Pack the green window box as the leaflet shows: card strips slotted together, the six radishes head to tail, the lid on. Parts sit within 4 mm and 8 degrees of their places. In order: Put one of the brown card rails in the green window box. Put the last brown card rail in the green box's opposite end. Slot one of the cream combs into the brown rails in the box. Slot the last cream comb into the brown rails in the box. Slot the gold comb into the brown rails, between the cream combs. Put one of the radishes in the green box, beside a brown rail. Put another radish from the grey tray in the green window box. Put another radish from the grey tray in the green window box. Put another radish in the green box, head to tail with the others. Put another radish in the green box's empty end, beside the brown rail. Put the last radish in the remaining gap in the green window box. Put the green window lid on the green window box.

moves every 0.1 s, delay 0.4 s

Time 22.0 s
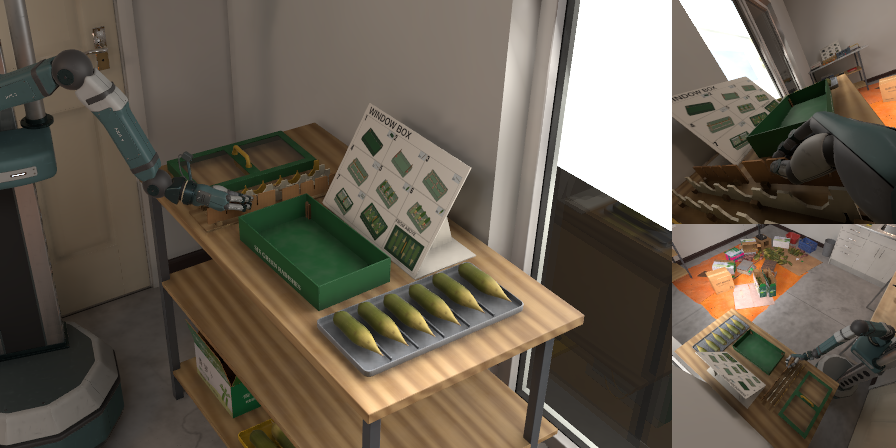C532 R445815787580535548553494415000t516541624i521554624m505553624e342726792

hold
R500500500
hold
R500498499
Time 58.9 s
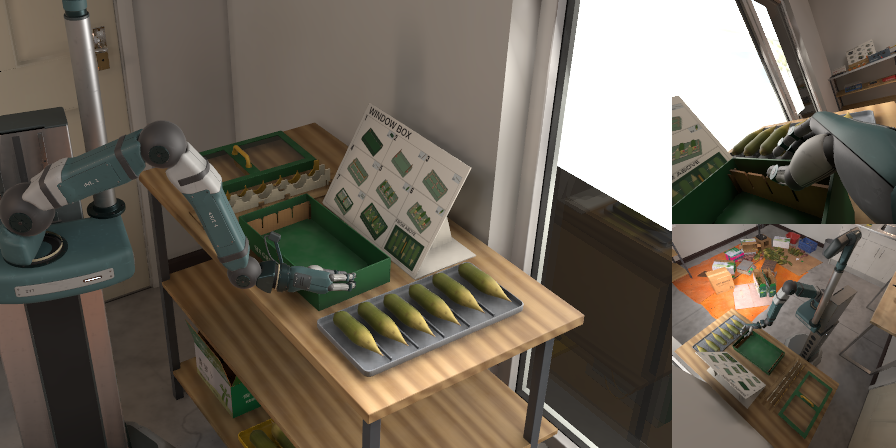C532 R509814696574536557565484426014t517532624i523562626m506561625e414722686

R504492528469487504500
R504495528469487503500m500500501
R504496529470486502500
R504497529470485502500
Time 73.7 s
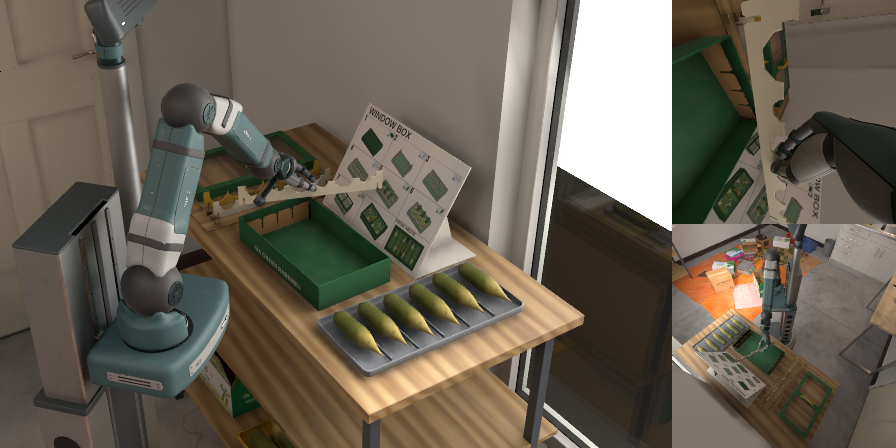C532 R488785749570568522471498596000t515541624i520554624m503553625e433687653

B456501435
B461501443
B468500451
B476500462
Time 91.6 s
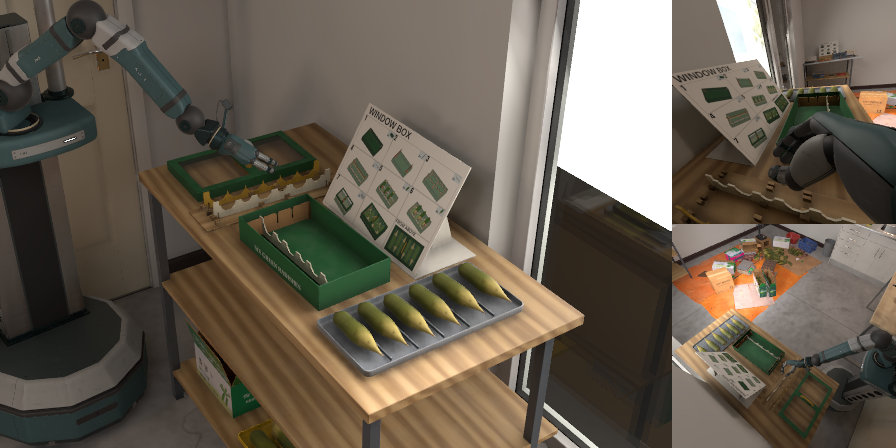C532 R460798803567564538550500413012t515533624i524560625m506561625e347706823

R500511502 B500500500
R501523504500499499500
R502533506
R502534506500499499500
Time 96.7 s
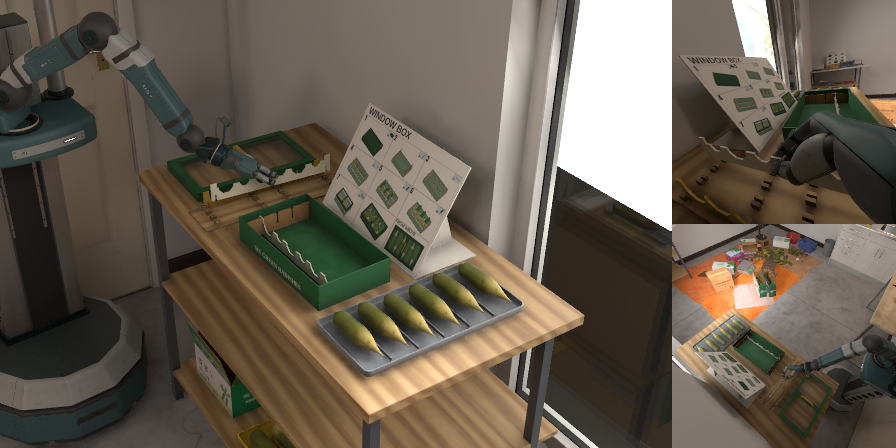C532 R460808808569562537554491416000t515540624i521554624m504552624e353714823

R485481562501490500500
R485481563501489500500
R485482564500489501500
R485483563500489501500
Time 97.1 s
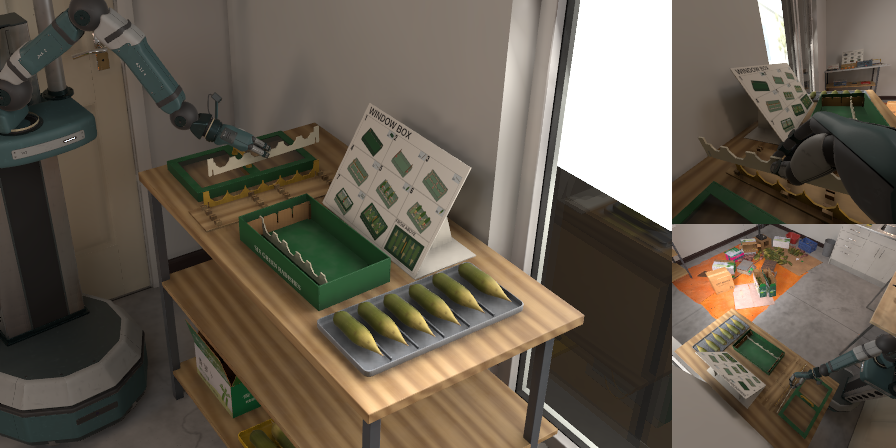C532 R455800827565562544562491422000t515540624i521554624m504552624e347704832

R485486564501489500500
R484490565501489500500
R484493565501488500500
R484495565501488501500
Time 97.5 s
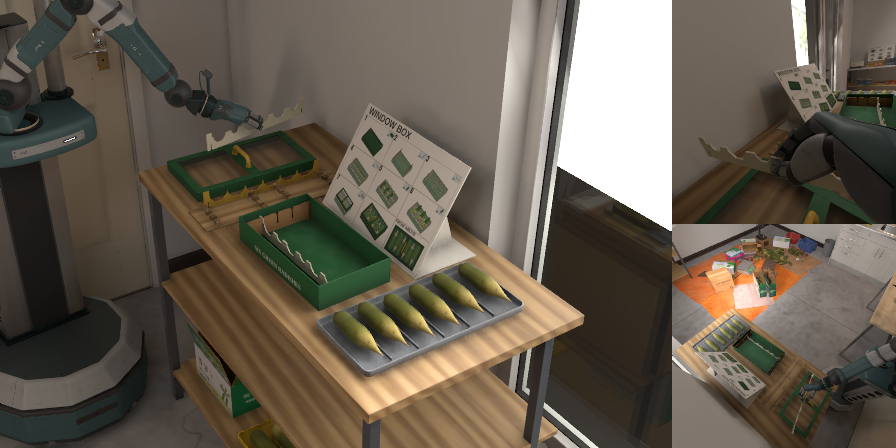C532 R447791855556563554574492434000t515540624i521554624m504552624e340696841

R484496566501488501500
R484496566501488500500
R484496565500488500500
R484496563500489500500
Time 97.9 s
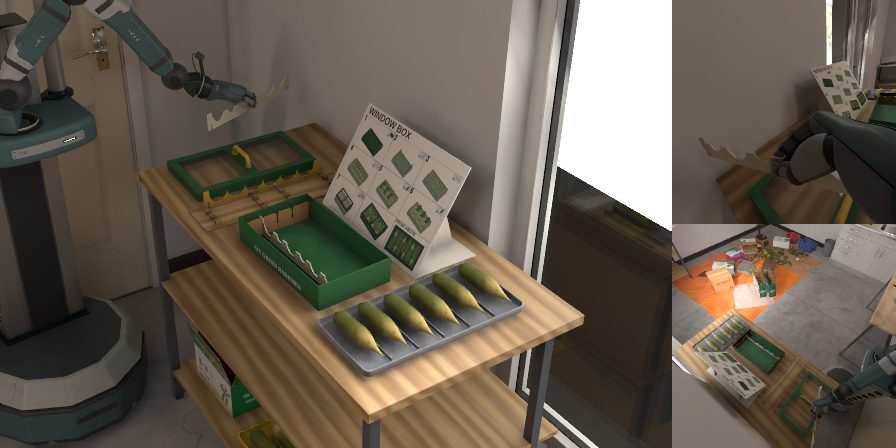C532 R441788879548562562583492445000t515540624i521554624m504552624e335693849

R486497556501490500500
R488498545501492500500
R493498527
hold
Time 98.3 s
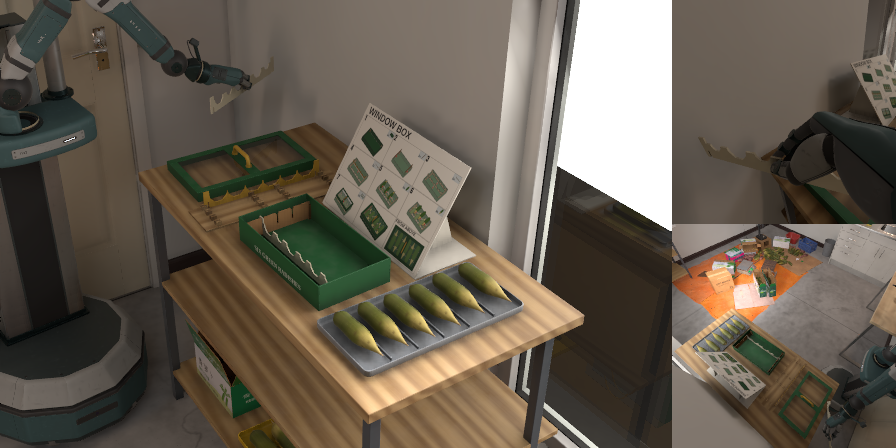C532 R434786909534562570592493461000t515540624i521554624m504552624e333693858

hold
R499500500
hold
hold
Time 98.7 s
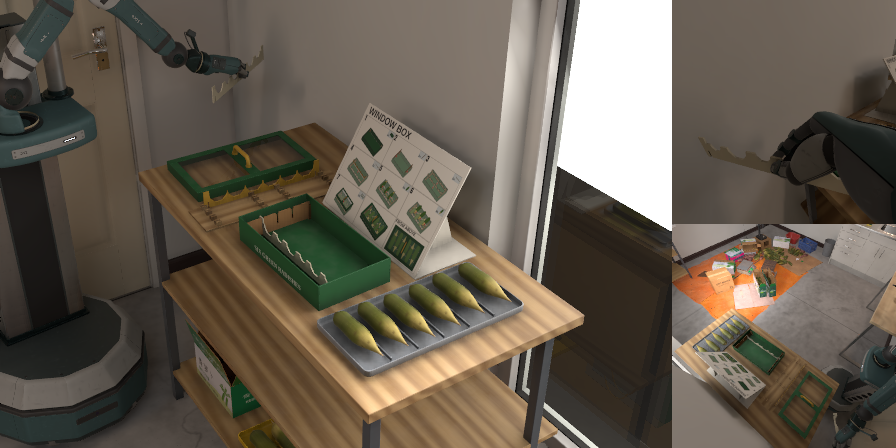C532 R430785924528562573595493470000t515540624i521554624m504552624e332694864

B500500497
B500500487
B500500471
B500500456
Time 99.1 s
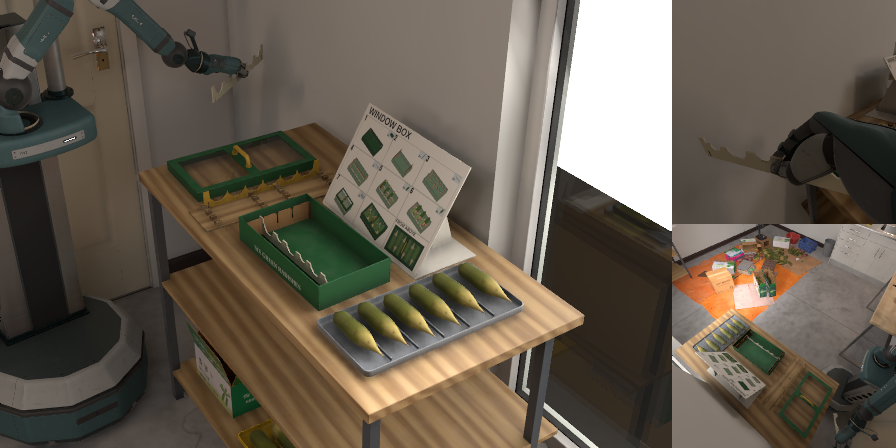C532 R429785925528562574595493470000t515540624i521554624m504552624e332694864

R500500498 B500500444
B500500435
R500499499 B500500429
B500500426
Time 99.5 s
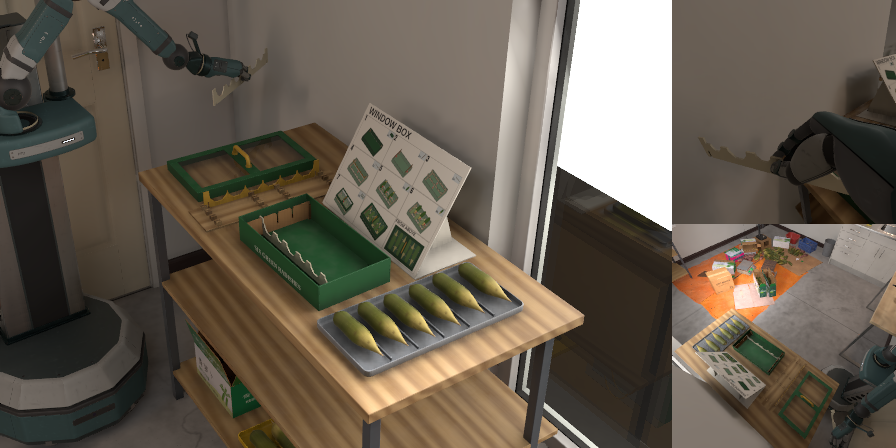C532 R433785916532562572593493465000t515540624i521554624m504552624e332694862

B500500426
B500500430
B500500437
B500500447
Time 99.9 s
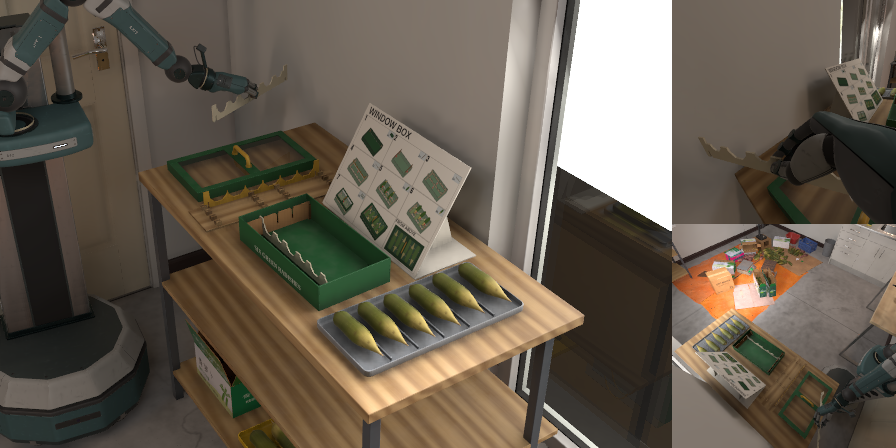C532 R443785884545562564585493447000t515540624i521554624m504552624e333694851

R500500500 B501500459
B501500473
R500500500 B501500488
R500500502 B502500498
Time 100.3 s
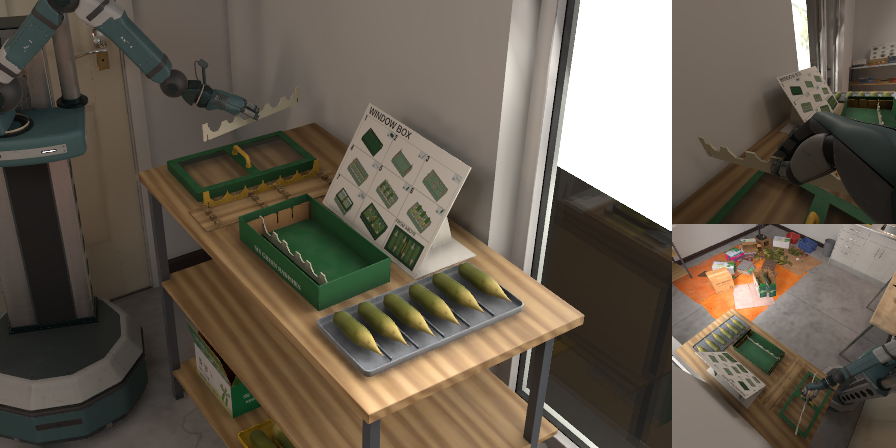C532 R446785850557562554572493431000t515540624i521554624m504552624e332694840

B507500503
B514500505
B521500506
B527500507
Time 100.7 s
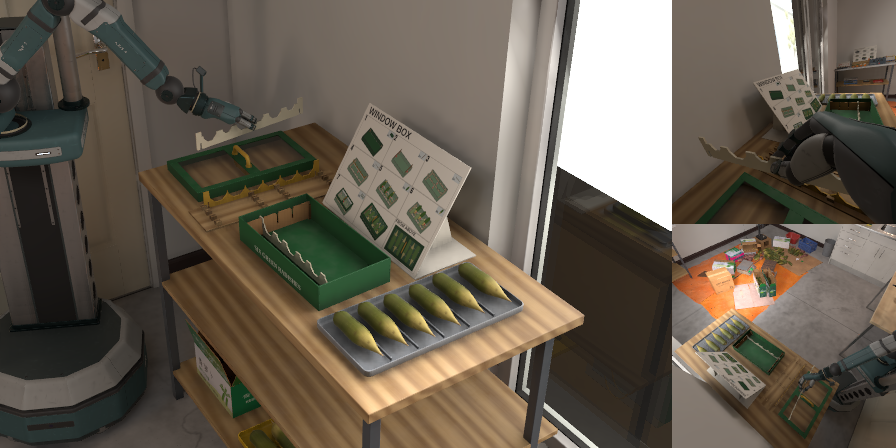C532 R445785838561562550568493427000t515540624i521554624m504552624e330694834

B533500509
B538500511
B543501512
B548501513
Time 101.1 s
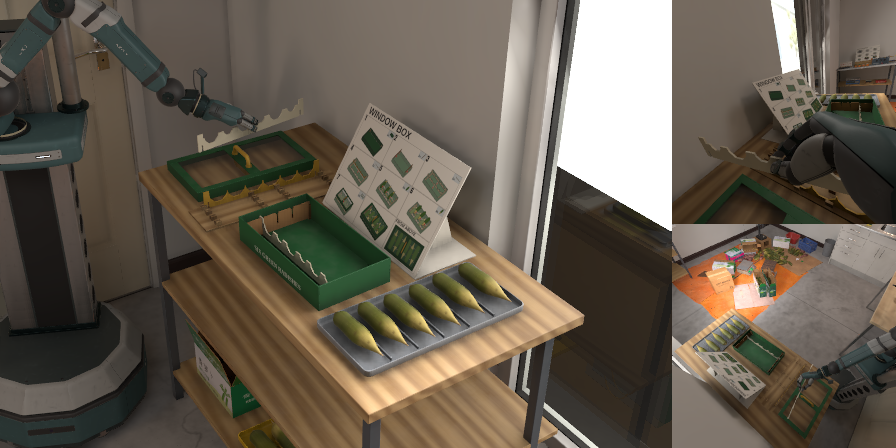C532 R446785836560562551569493428000t515540624i521554624m504552624e332695830

B554501514
B558501515
B561501517
B565501518
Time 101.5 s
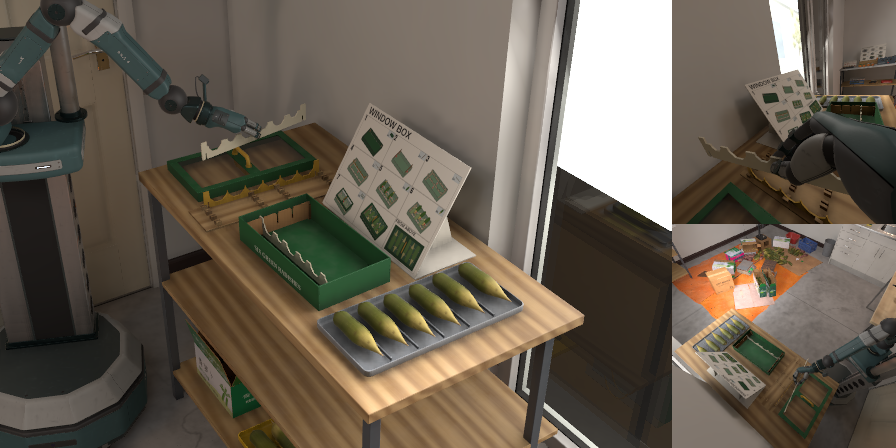C532 R449785825558562553571493430000t515540624i521554624m504552624e335695817

B568501519
B571501520
R500500500 B572501521
B574502522
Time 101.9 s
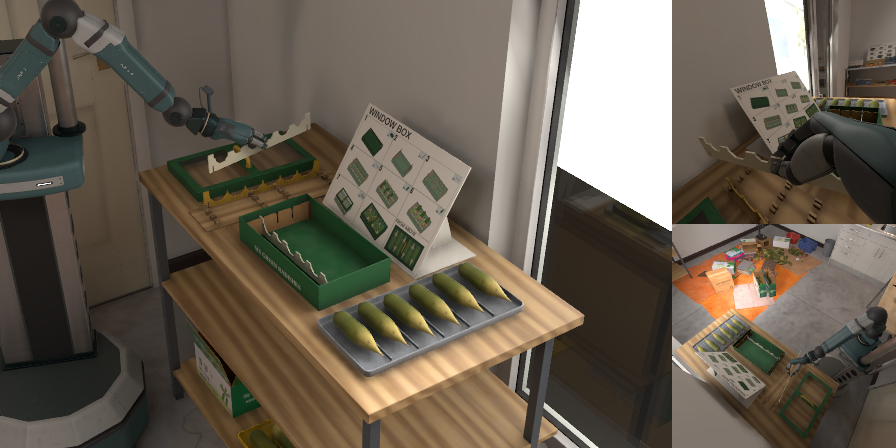C532 R455785808555562556575493434000t515540624i521554624m504552624e340695796

B575502522
B576502520
B575501520
B575501520
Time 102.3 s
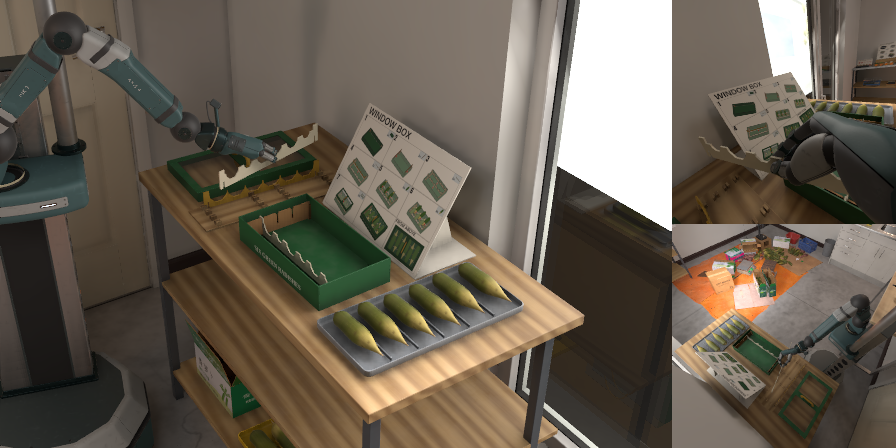C532 R461785791552562559578493438000t515540624i521554624m504552624e348695770

B574502521
B573502522
B570501519
B567501517
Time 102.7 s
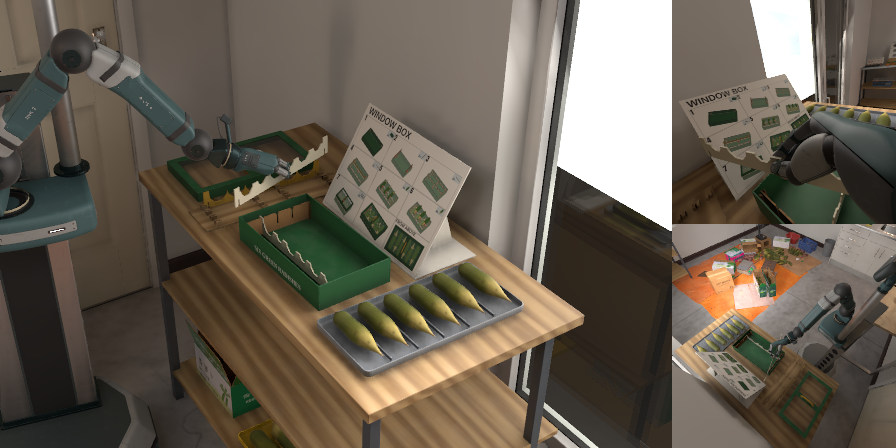C532 R471785769548562562582493443000t515540624i521554624m504552624e359695743

B564501519
B561501518
B557501516
B552501515
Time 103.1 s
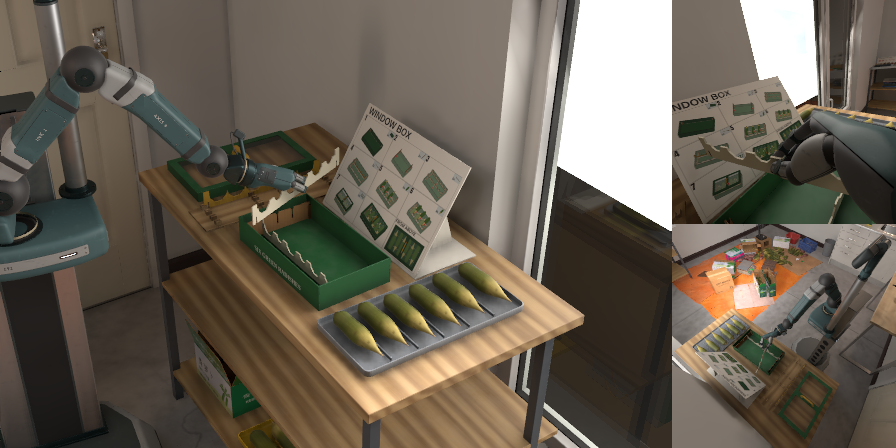C532 R481785751544562565585493448000t515540624i521554624m504552624e371695718

B548501513
B543501511
B537501510
B531501508
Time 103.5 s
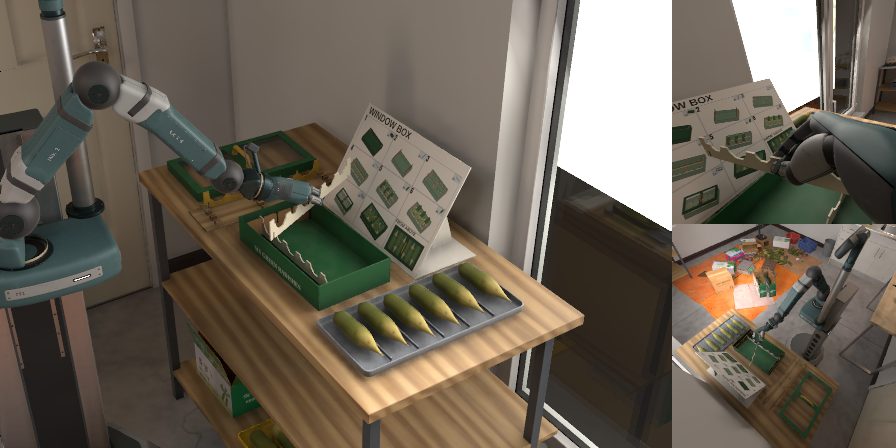C532 R490785737541562567588493453000t515540624i521554624m504552624e382695698

B525500506
B520500504
B514500504
B507500504
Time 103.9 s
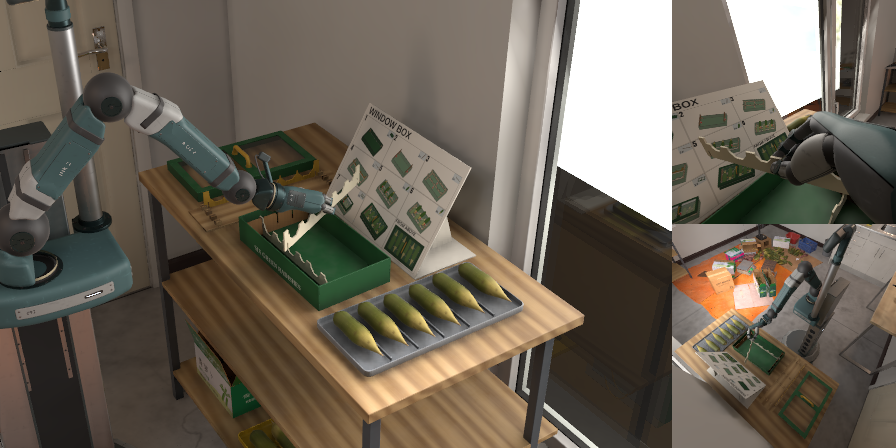C532 R496785728538562569590493456000t515540624i521554624m504552624e390695684

B503500503
R499499500 B505500504
B511500505
B518500506
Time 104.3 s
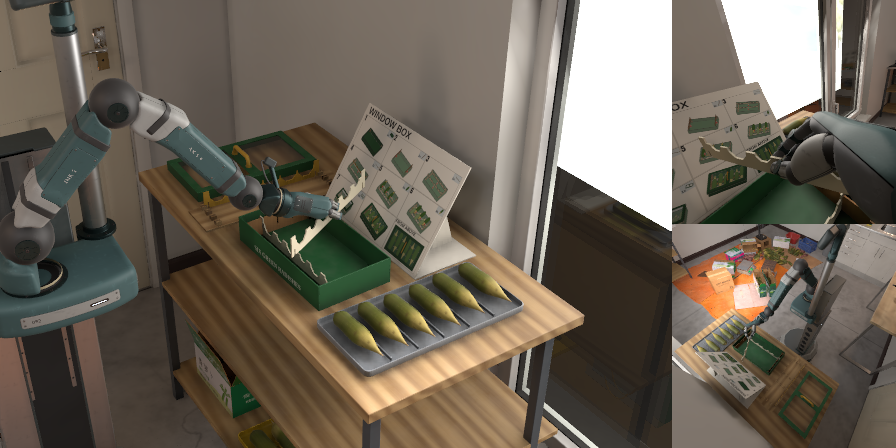C532 R500785722538562569590493457000t515540624i521554624m504552624e395695676

B524500507
R500500500 B530501508
B536501509
B542501509
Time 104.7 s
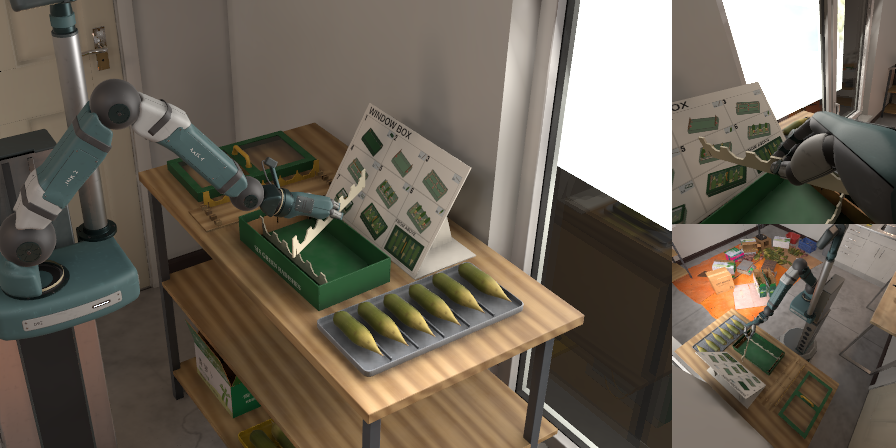C532 R501785722537562570590493458000t515540624i521554624m504552624e396694675

B546500510
B551501513
B555501517
B560501518
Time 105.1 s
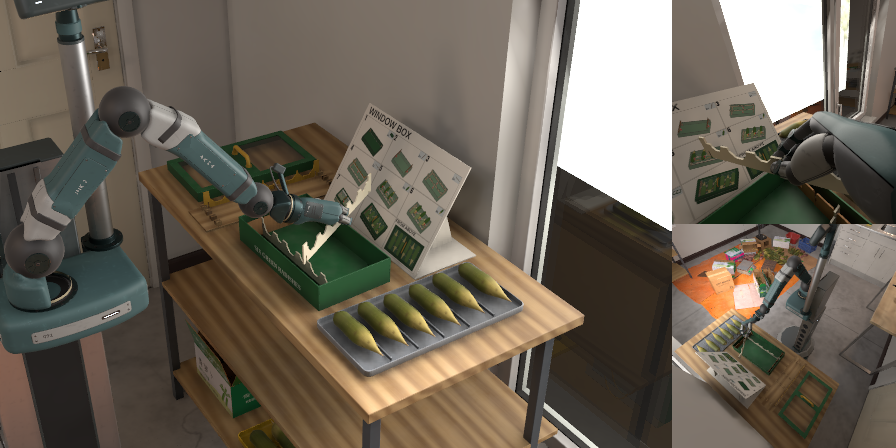C532 R506785715535562571592493461000t515540624i521554624m504552624e402694666

B563501517
B567501519
B569501520
R500500501 B571501521
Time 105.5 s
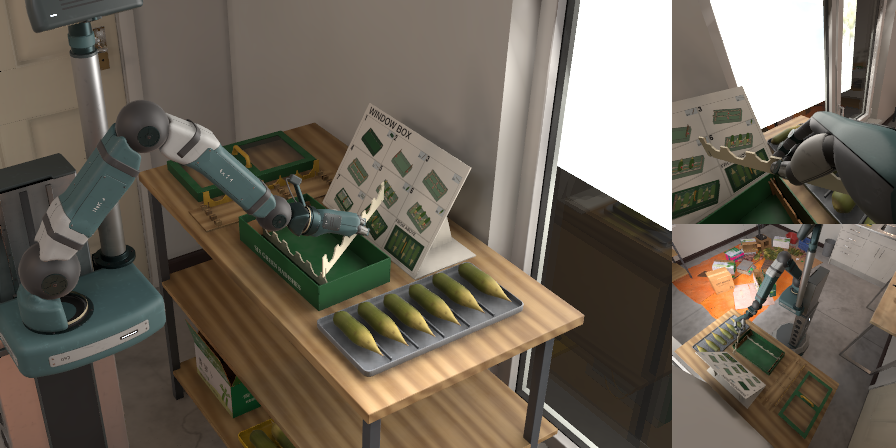C532 R514785705532562572593493464000t515540624i521554624m504552624e413694650

B573502522
B575502522
B576502521
R500500499 B576501520
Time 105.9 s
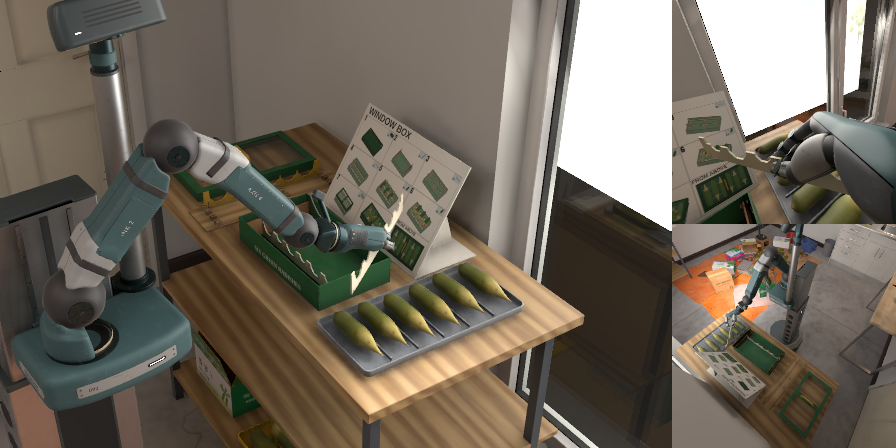C532 R528785689528562574595493470000t515540624i521554624m504552624e429694631

B575502521
B574502522
B573502521
B571501519
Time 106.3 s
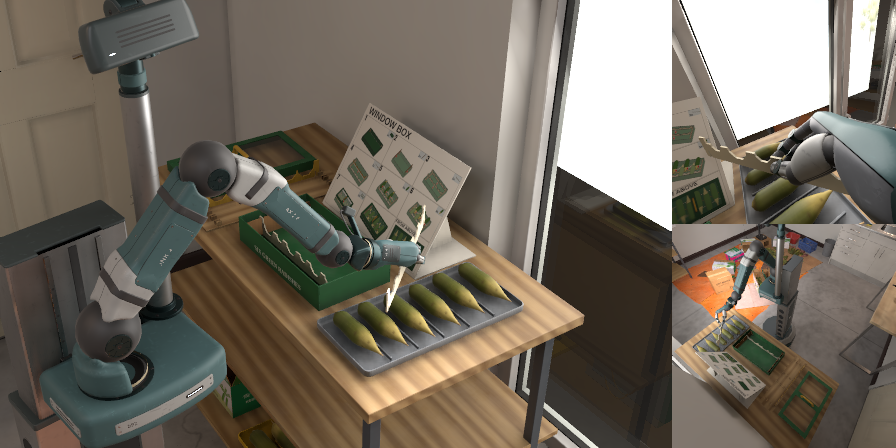C532 R541785676523562575597493476000t515540624i521554624m504552624e448695610

B569501519
B566501519
R500500500 B563501519
B559501517
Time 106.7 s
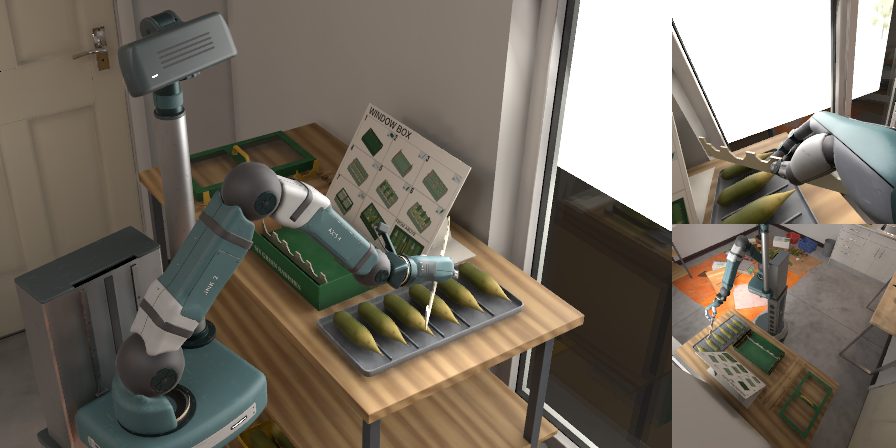C532 R559785661518562577598493483000t515540624i521554624m504552624e468694590

B555501516
B550501514
B545501513
R498499498500500500500 B540501511
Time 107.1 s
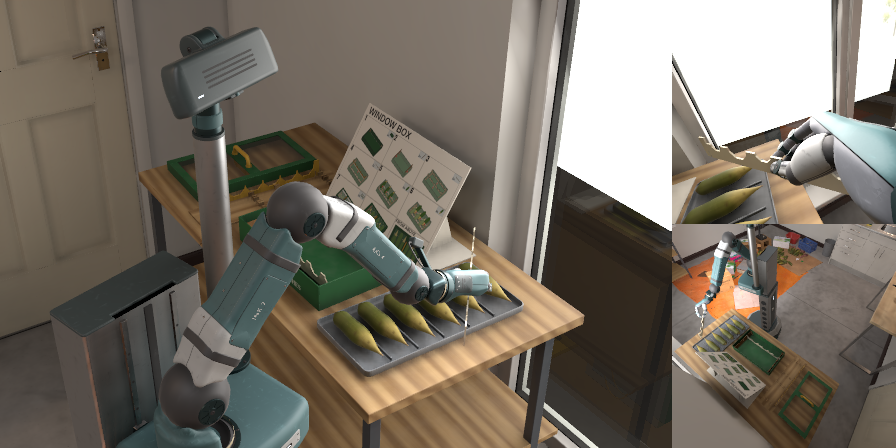C532 R572785651514562578599493488000t515540624i521554624m504552624e487694574

B535500509
B529500507
B523500506
B517500505
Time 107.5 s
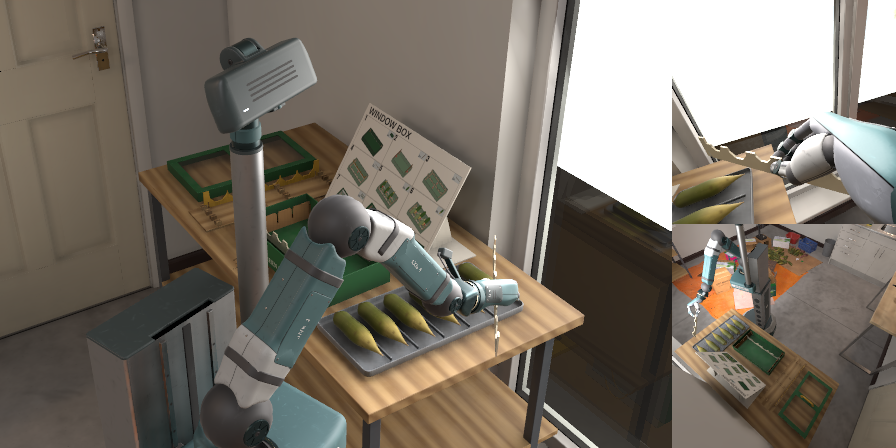C532 R586786643510562578600493493000t515540624i521554624m504552624e503694562

B511500503
hold
B501500509
B500500523
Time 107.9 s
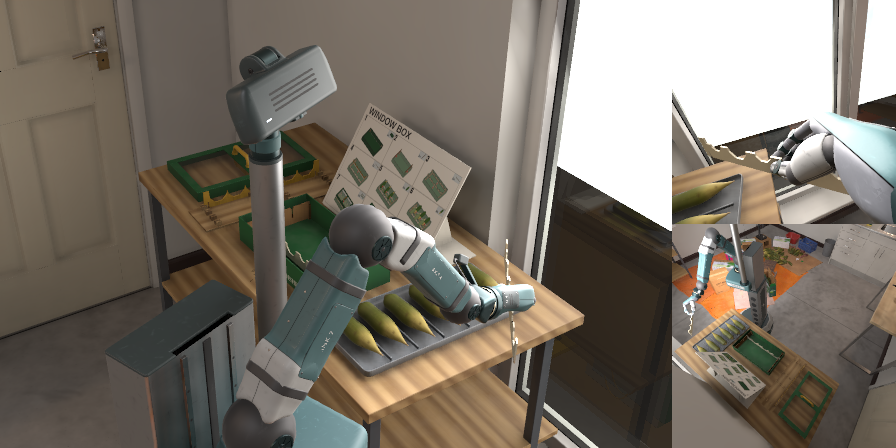C532 R592785638508562578600493495000t515540624i521554624m504552624e512694555

R500499498 B500500540
R502501499 B500500554
B500500563
R498499498 B500500570
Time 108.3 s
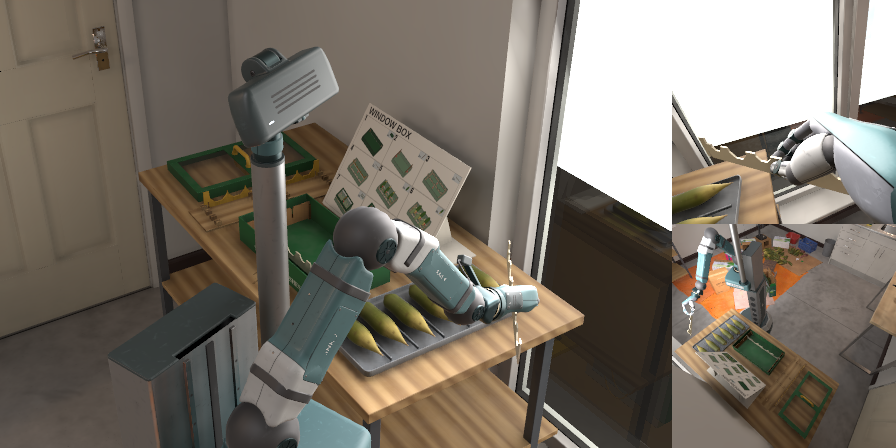C532 R592785639507562578600493496000t515540624i521554624m504552624e515695554

B500500572
B500500573
B500500566
R501500499500500500500 B500500556
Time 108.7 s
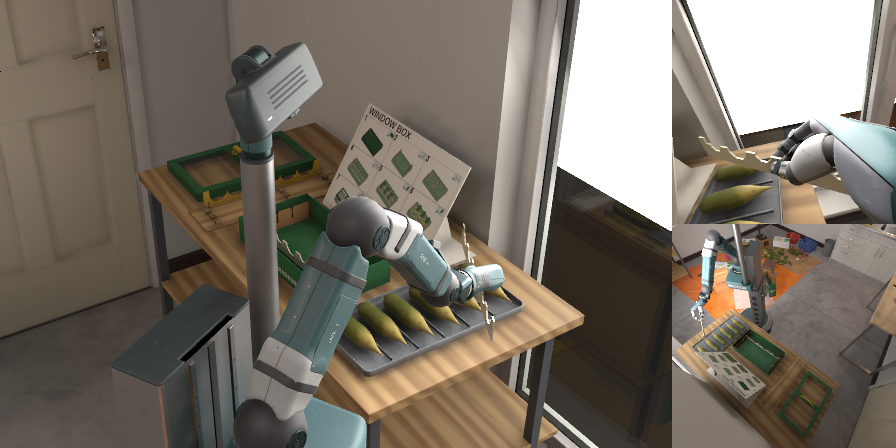C532 R574786659494562578599494512000t515540624i521554624m504552624e510694561

B500500544
R501499497 B499500529
B499500513
R502500498
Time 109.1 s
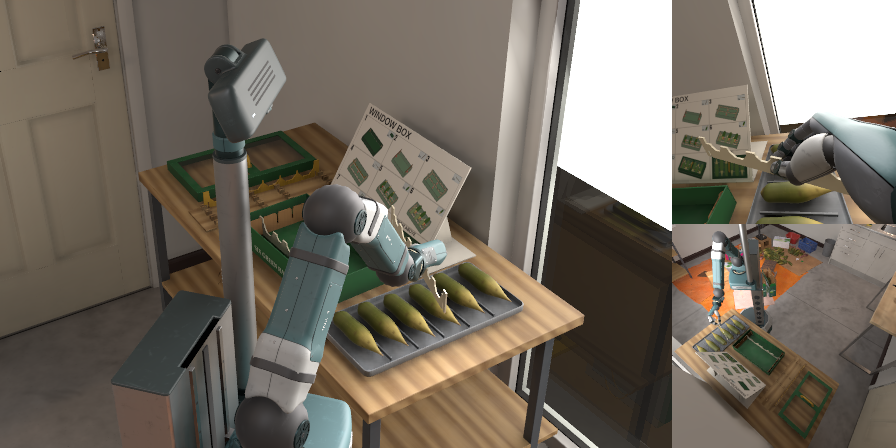C532 R544785678479562576594493532000t515540624i521554624m504552624e502694569

hold
hold
hold
R493503513500498500500
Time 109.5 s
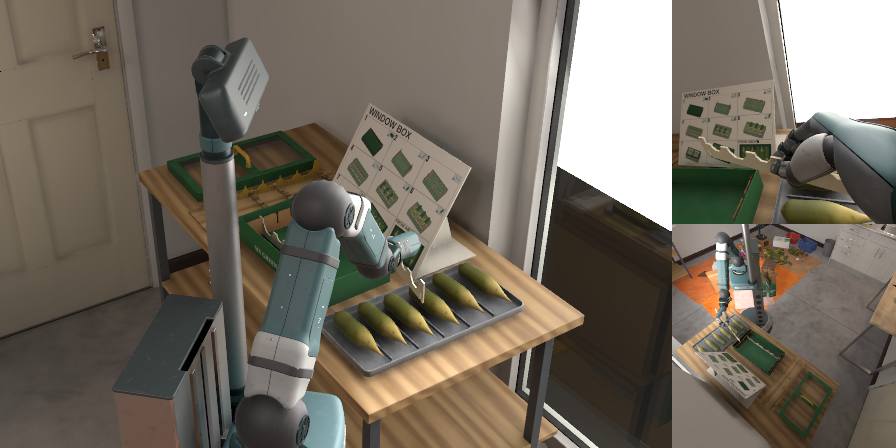C532 R533785683473562574592493539000t515540624i521554624m504552624e498694573

R485507529500495500500
R477512543500493500500
R473514550500493499500
R471513553500492499500
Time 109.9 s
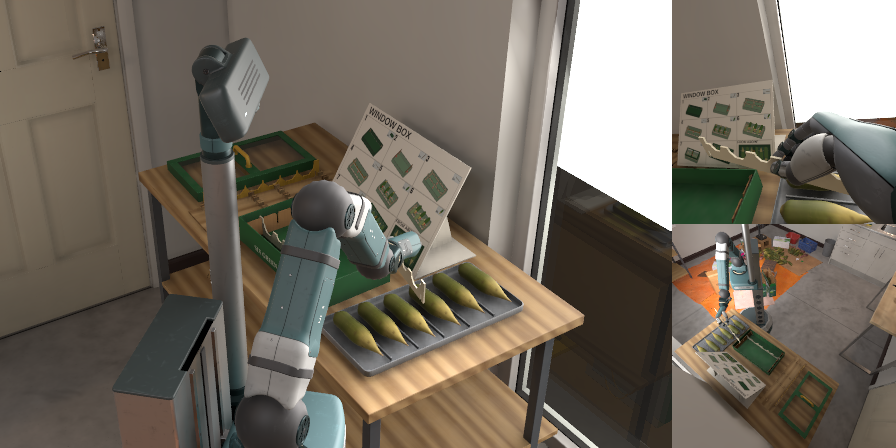C532 R533785683473562574592493539000t515540624i521554624m504552624e498694573

R470513554500493499500
R470514554500493500500
R471514554500494500500
R471513554500494500500
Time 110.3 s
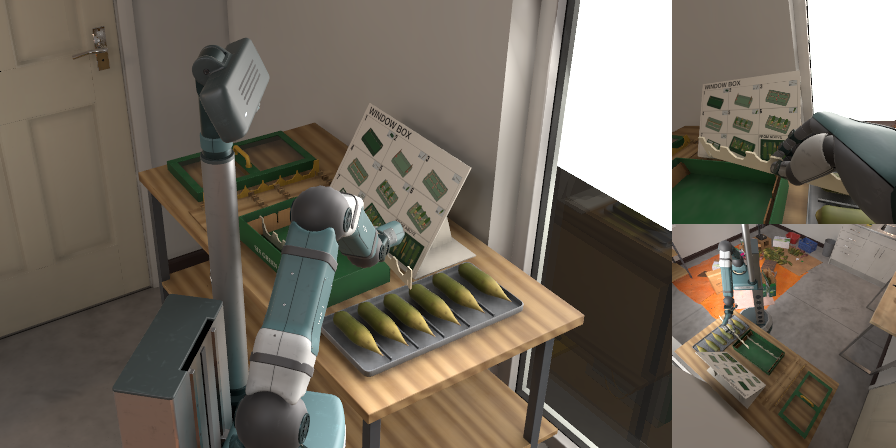C532 R523790702467563571588493547000t515540624i521554624m504552624e497702583

R471513553500494499500
R475512546500495499500
R480509536501496500500
R489504519501498500500
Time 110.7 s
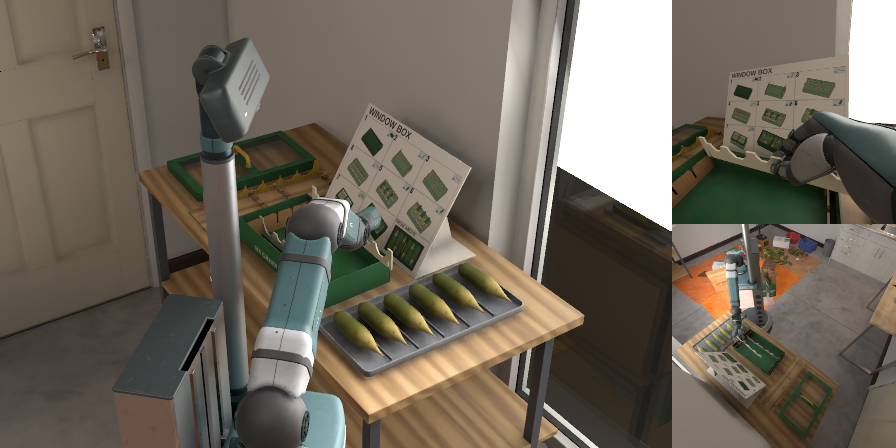C532 R510796726461564566583493556000t515540624i521554624m504552624e493719596

hold
hold
hold
hold
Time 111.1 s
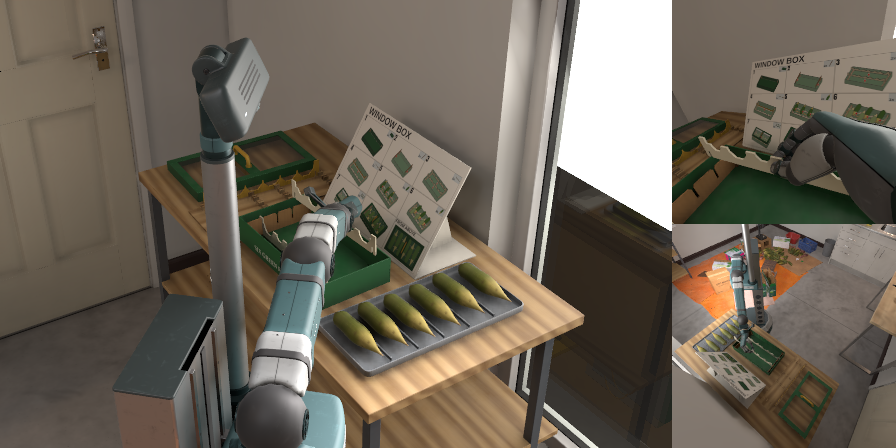C532 R501801743457565563579493561000t515540624i521554624m504552624e490743606

hold
R499499497
R499499496
hold
hold
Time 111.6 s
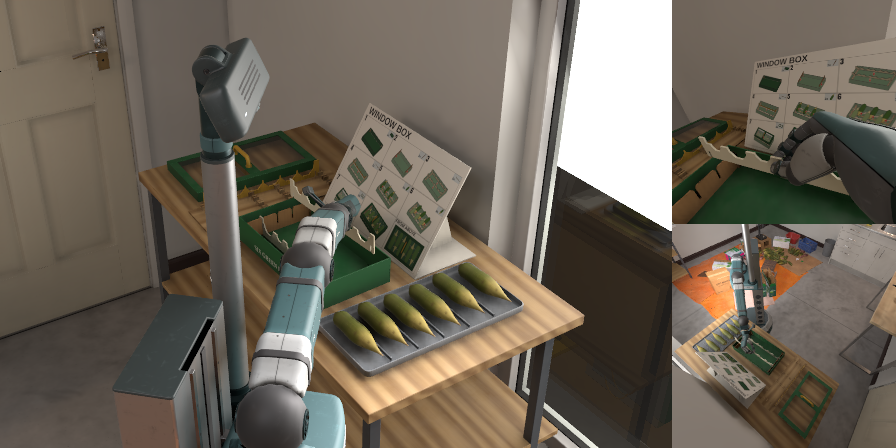C532 R500801744457564563578492562000t515540624i521554624m504552624e489746607

hold
hold
hold
hold
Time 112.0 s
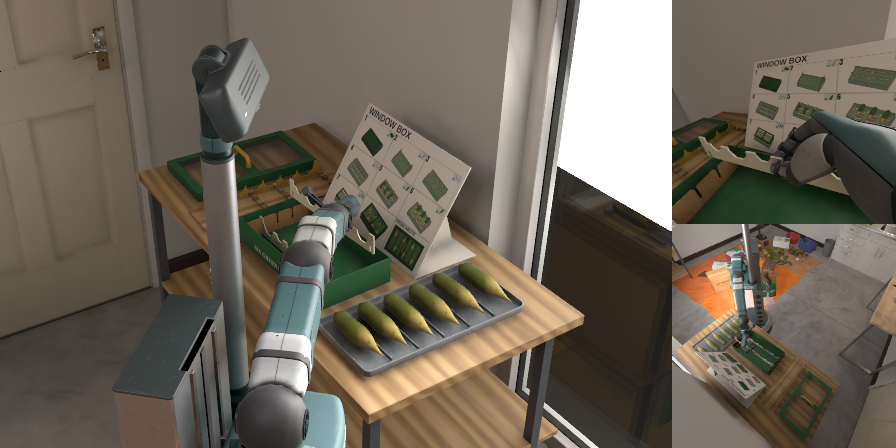C532 R500801744457564563578492562000t515540624i521554624m504552624e489745607

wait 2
R496504499503501502500
R493509500505501504500
R494513499504501503500
R498512498
R501508495
R502503494
R502502495
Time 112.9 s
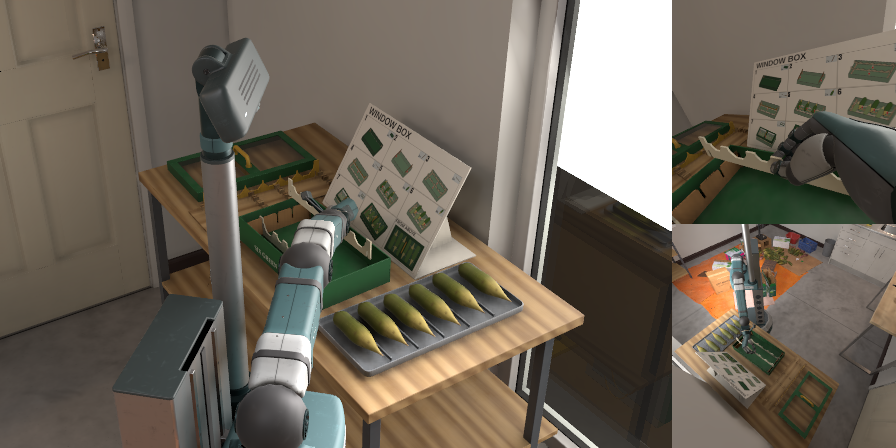C532 R498803745455560566579492560000t515540624i521554624m504552624e489746607

R501504497
R500504499498500500500
R499503499497500500500
hold
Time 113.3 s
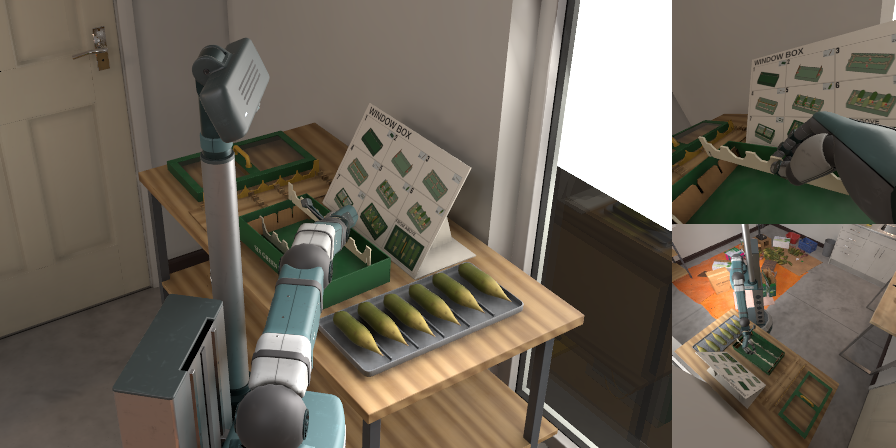C532 R498806743455559567580492560000t515540624i521554624m504552624e489747607

R500500498499500500500
R500499499
hold
hold
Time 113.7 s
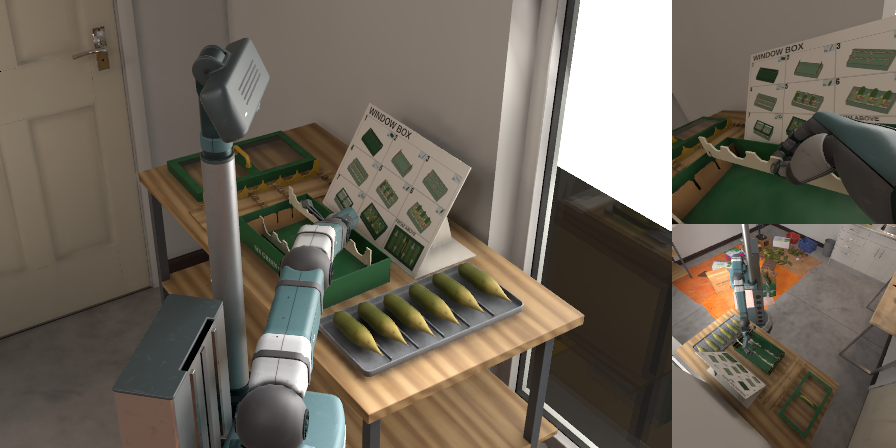C532 R498808743455561565580494560000t515540624i521554624m504552624e489748607

R500504498
R500510498501500500500
R500513499
R499513498
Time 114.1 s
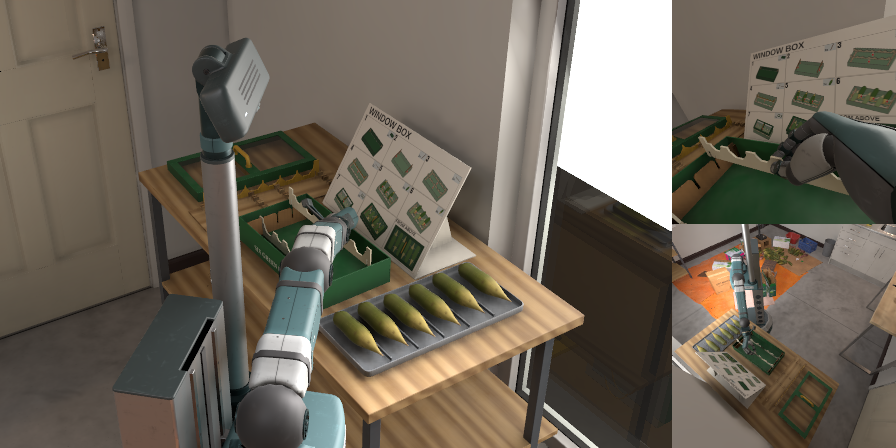C532 R499808744455562565580494560000t515540624i521554624m504552624e489749608

R499512498
R500512498
R500513498
R500513498
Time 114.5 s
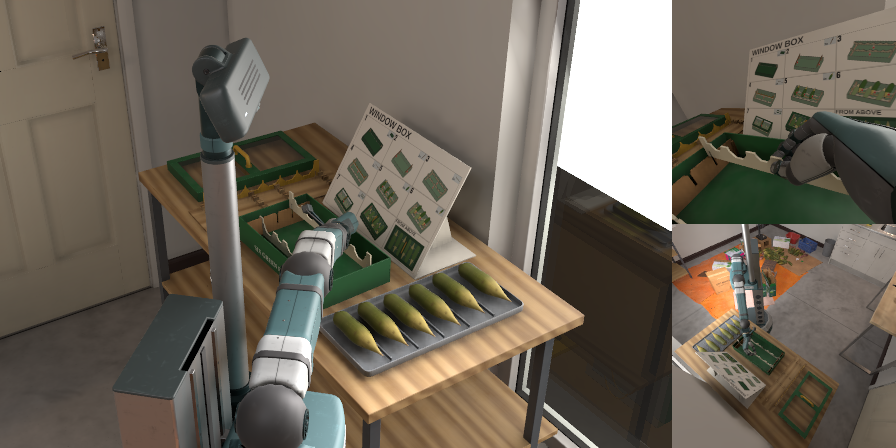C532 R499812744455561565580494560000t515540624i521554624m504552624e489752608

R500513498
R500511498
R500507497
hold
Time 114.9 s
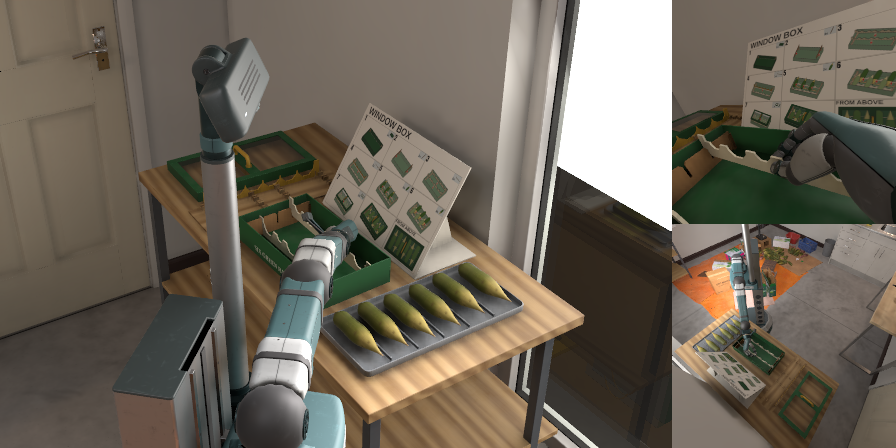C532 R498818744455561565580494560000t515540624i521554624m504552624e489756608

hold
hold
Rt499503499i500495498m500499500
R499499498t500501500i500498500m500499500
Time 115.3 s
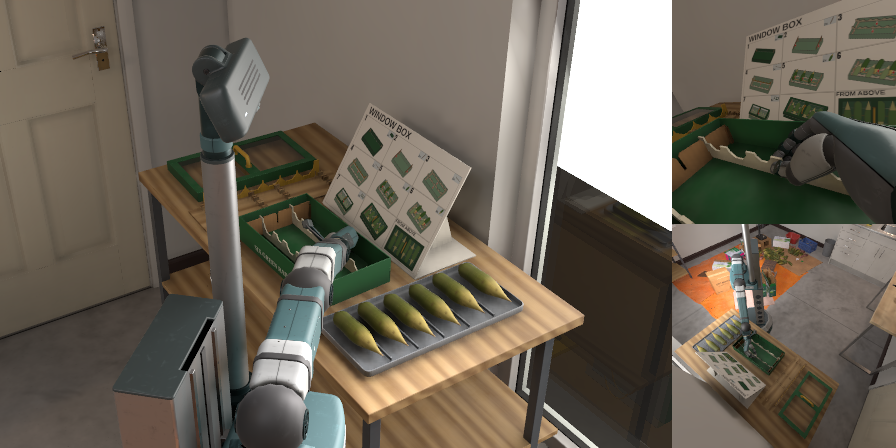C532 R498822744455561565580494560000t515540624i521554624m504552624e489761608

R499494498t500499500i500501500m500501500
R500489498t500498500i500504500m500503500
R500484498t500498500m500504500
R500481498
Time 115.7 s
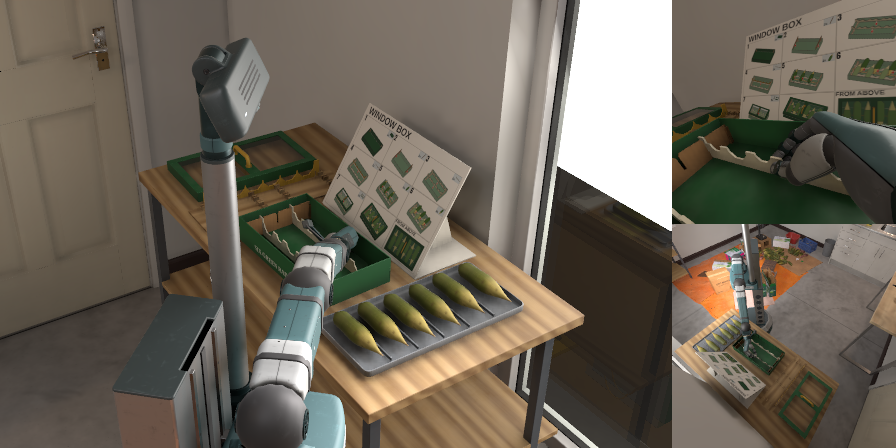C532 R499822744455561565580494560000t515539624i521553624m504553624e489761608

R500473498t500498500
R502465496499499498500t500497500i501502501m501502501
R511467487497496490500i502502501m501503501
R522475478494493480500i502502501m502503501
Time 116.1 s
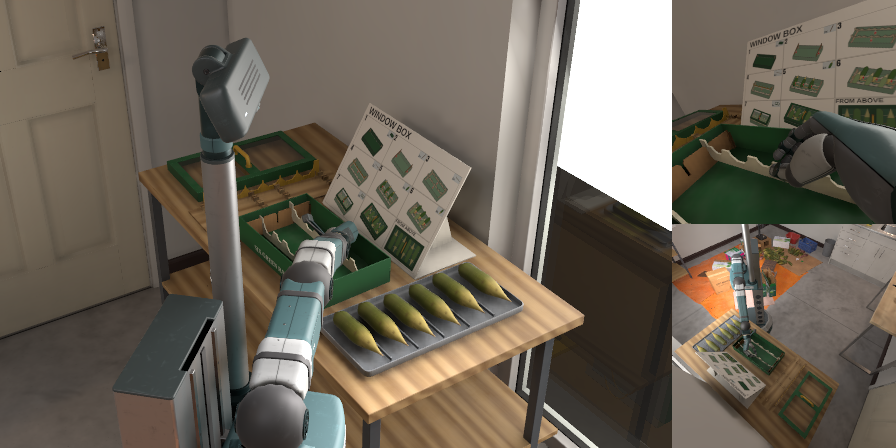C532 R499817744455561565580494560005t515537624i521557624m504556624e489757608

R530484473491490475500t500499500i501502500
R533492471490489473500
R533496469489488472500m500501500
R533497469488487472500
